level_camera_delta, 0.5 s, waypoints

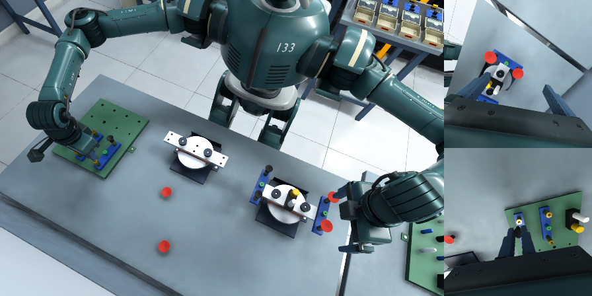R -360 652 303, -1 100 2, -90 -2 44, 14. L 310 541 97, 1 100 1, -11 1 -99, 110. Base. Camera 757, 5 89 46, 100 -6 0

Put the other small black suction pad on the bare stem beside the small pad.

R496513499500500501496 L500500500 B500500500
